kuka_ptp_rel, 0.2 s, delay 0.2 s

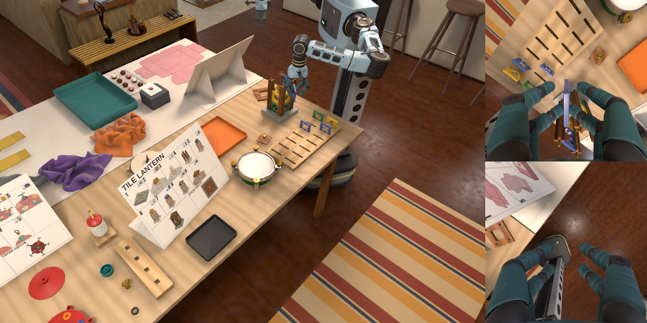R joints 94 82 -82 124 -83 99 -29, 379 -319 275, 1 0 -100, -31 -95 0, 36, tips 19 -26 131, 19 26 131, -19 26 131, -19 -25 131. L joints 83 77 -74 112 -88 99 21, 423 351 258, 0 0 -100, 97 -23 0, 31, tips 19 24 131, 19 -24 131, -19 -9 127, -19 10 127. Torso joints 747. Base. Camera 979 1539 1157, -17 -67 -72, -97 26 -1

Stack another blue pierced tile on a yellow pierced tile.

R: PTP_REL {A1 -0.04, A2 0.04, A3 0.10, A4 0.10, A5 0.02, A6 0.03, A7 0.06}
R: GRIP(36.3)
L: PTP_REL {A1 0.86, A2 -9.34, A3 -0.11, A4 -1.77, A5 0.11, A6 0.80, A7 -4.62}
L: GRIP(31.4)
